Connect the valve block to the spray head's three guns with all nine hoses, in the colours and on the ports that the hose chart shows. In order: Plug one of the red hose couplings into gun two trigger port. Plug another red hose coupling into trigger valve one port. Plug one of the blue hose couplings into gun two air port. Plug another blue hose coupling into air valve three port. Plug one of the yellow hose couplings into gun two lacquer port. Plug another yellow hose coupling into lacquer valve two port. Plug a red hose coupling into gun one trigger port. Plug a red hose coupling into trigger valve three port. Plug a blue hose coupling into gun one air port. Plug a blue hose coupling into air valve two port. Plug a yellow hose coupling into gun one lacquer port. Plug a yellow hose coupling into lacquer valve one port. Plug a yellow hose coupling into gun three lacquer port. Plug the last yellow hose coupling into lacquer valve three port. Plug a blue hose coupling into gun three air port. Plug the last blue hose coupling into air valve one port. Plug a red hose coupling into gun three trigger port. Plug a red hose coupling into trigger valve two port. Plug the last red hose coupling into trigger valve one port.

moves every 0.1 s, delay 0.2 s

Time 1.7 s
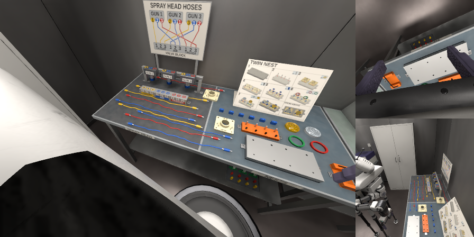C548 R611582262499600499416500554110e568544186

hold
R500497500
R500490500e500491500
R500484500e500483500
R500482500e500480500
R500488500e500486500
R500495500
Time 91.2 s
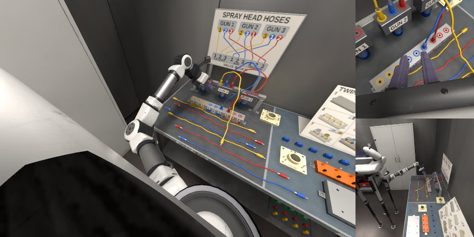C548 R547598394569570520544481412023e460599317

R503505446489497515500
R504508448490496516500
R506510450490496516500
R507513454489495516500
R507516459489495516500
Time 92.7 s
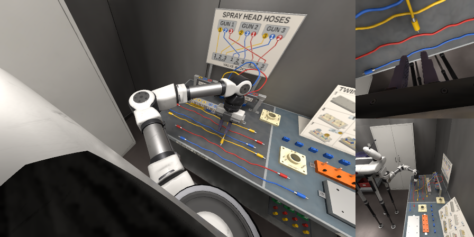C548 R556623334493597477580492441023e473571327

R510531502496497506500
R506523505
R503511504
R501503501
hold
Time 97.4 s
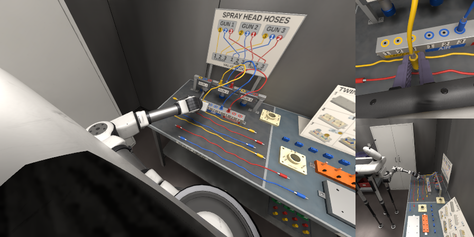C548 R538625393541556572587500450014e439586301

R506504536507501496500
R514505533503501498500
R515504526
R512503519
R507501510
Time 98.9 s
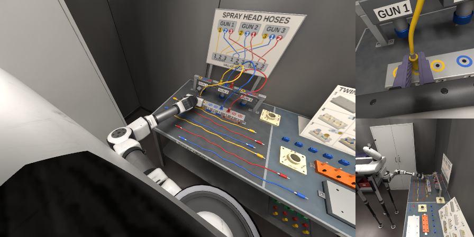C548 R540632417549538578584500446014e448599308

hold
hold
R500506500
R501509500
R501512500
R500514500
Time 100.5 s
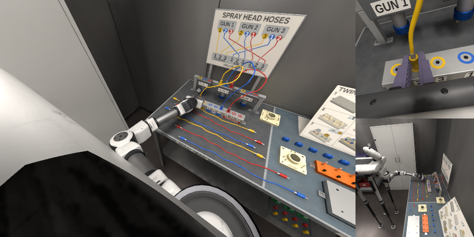C548 R540634417549539578585500447014e448602307

hold
R500496500
hold
hold
R500499500
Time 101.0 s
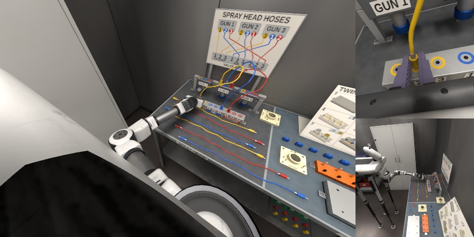C548 R540635417549540578585500447014e448602307

R500501499501500500510e500501500
R500502500501500500509
hold
R500502500
hold
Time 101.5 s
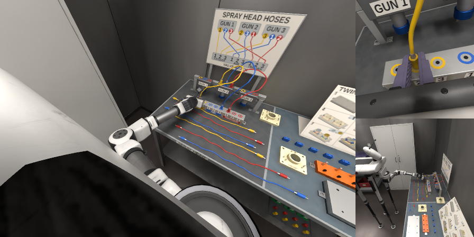C548 R541634417549539578584501446014e448601308

hold
R499500498
R494498489
R487494479499500500500
R481488470498501502500e475482479
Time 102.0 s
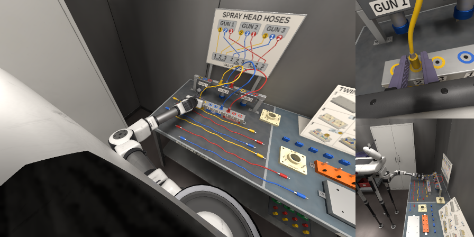C548 R540635417549539578584501446023e448602307

R481484465497503505500e474464481
R489482471495505510500
R498481481493508514500
R504481488492509516500
R505482491493509516500
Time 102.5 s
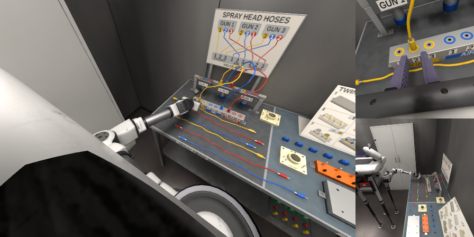C548 R533628403549546574582504443023e438589299

R502484491493510515500e523430506
R497487490494510515500e514459500
R490494486495512514500e502483494
R484500483495514513500e494496491
R476505482496515512500
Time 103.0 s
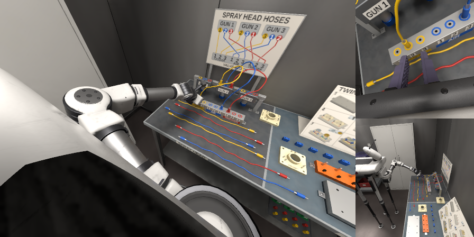C548 R533619397544567560568519429023e445552303

R470511480498515511500
R464516478499516510500
R461520477499517509500
R461521477499517510500
R464519479499516511500
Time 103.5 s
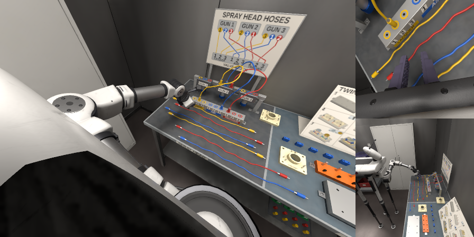C548 R520623387541579545541528413023e438553294

R469516481499514513500
R475513483498513514500
R480510485498512515500
R484507487498510516500
R487504489498509517500e509483506
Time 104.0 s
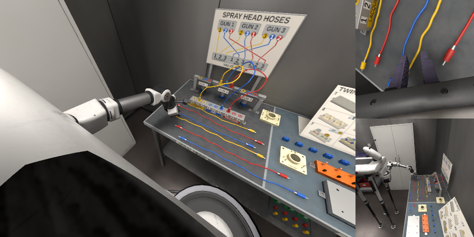C548 R502632376534588533509531405023e431557285

R491502491498508517500e508490508
R493501492498507518500e508496511
R495499493497507518500e508499513
R498498493498506518500e510498515
R499498494498506518500e511500517
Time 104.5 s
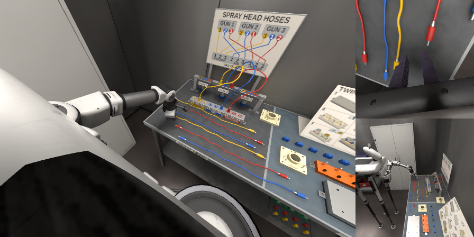C548 R495635370510596526484527405023e435551288

R499498494498506518500e513500518
R500499494498506518500e513503519
R501500494498505519500e516499520
R502501493498505518500e517501521
R504506492498505517500e517508522
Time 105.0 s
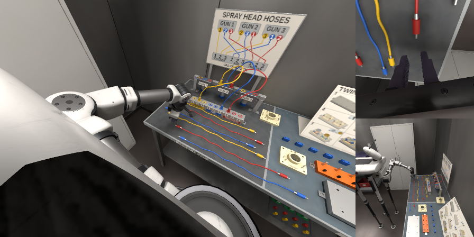C548 R494634367480595523466515407023e440552297

R507511492498505515500e519508523
R508516494499503510500e516508519
R508516495500502505500e511507513
R505511497e506505507
Re501503502
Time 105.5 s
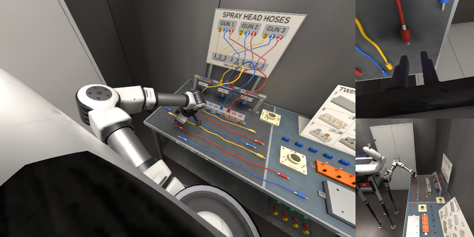C548 R497638363457587523456502410023e449554308

hold
hold
R505504501500503500500
R509509501499506500500
R509512501499506500500
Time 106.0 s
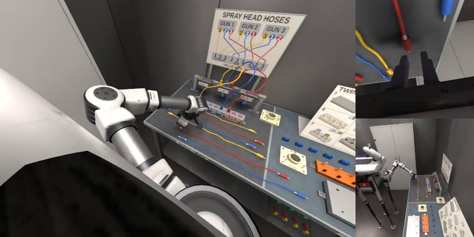C548 R498641362456587523455501411023e450556309

R507512501499504500500
R504512501
R502511500500501499500
R500507500
hold
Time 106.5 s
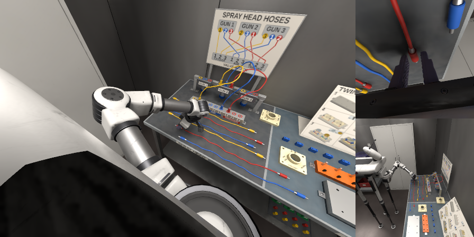C548 R502647363457587525448500414023e453559312

R500500500
R500500500500500500478
hold
hold
hold
hold
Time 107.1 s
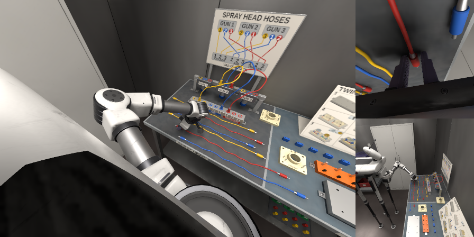C548 R502649363458587525448500415016e452560312

hold
R498488501
R495475503499500498500
R487469509497500493500
R478471516496499488500
R473477520494499484500
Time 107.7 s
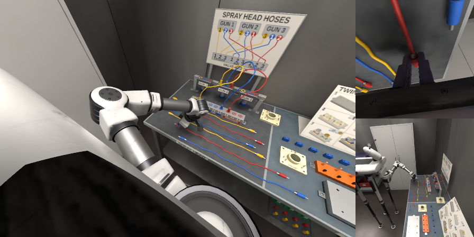C548 R501644363459588525448500415013e451557310

R472482521494499482500e474511474
R472484521494499482500
R472483521494498482500
R475482522494498482500
R478481522494497482500
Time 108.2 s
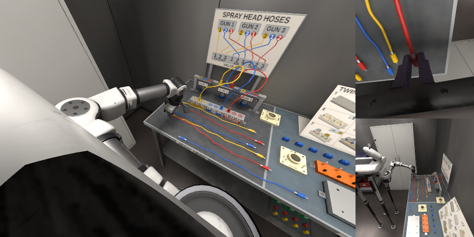C548 R488631373485598515450506413013e438558297

R483479521493496482500
R487477521493495482500
R492476520494494483500
R496474520494493484500
R502472520494491485500
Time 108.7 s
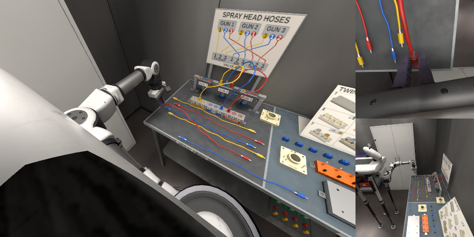C548 R477620385518598503459510409013e437565298

R507471519494490485500
R512472518494489486500
R516473518495488486500
R520476519495488486500
R523480520496487486500
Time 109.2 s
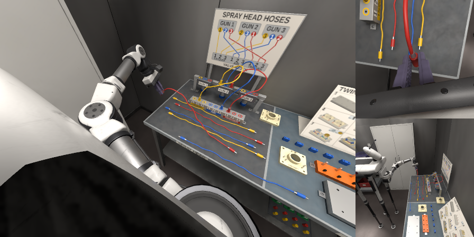C548 R478605395545589497478509403013e446566308

R528485521497487486500
R531489521499486487500
R535493521500486487500
R538498521501486487500
R542503521501485487500
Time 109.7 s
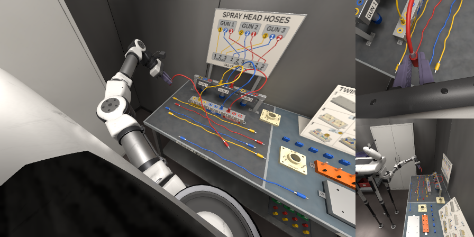C548 R492595406566575505503504400013e452568314

R543506521502485487500
R545506521503485488500
R545506522503486489500
R544506521502489491500
R541506519501492494500
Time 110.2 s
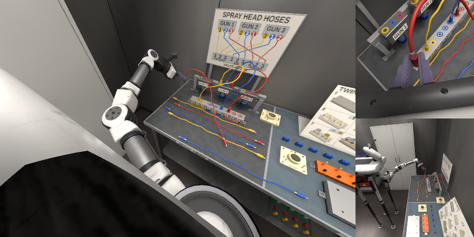C548 R514596417577558526530503405013e452578314

R539505518501496497500
R538504518501498499500e525496517
R538504518
R537503517
R537503517
